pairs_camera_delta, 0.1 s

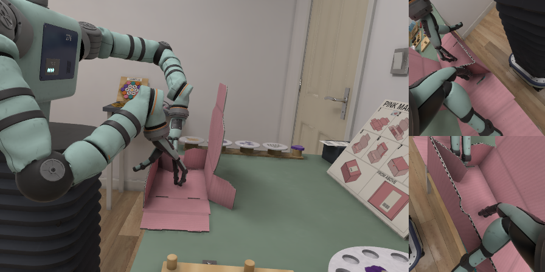R -120 110 807, -36 93 8, 85 30 43, 81, tips 13 -26 93, 17 93 102, 3 100 98. L -104 55 1000, -10 88 46, -5 -47 88, 81, tips 13 24 95, 18 -102 96, 3 -103 97. Base. Camera 1117, 8 -97 -21

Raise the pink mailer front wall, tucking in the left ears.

R: position x=-4 y=+8 z=+0 rotation rx=-0.3 ry=-0.8 rz=+1.6 thumb thumb_x=+0 thumb_y=+2 thumb_z=+1 index index_x=+1 index_y=-6 index_z=+2 middle middle_x=+0 middle_y=-2 middle_z=+1 | L: position x=-14 y=+3 z=-19 rotation rx=-0.1 ry=+0.0 rz=-0.1 thumb thumb_x=+0 thumb_y=+0 thumb_z=+0 index index_x=+0 index_y=-1 index_z=+0 middle middle_x=+0 middle_y=+0 middle_z=+0 | base forward=+0 left=+0 turn_left=+0.0
